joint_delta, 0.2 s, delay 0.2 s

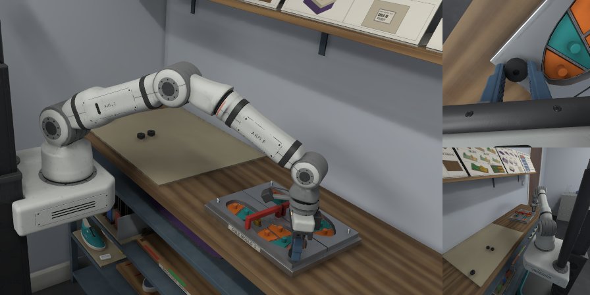R joints 64 57 59 0 64 157, 370 -634 53, 1 0 -100, 66 75 1, 28. Torso joints 508. Base. Camera -442 -1271 763, 59 69 -41, 78 -62 9

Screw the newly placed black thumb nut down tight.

R500498501500501505515 B500500500
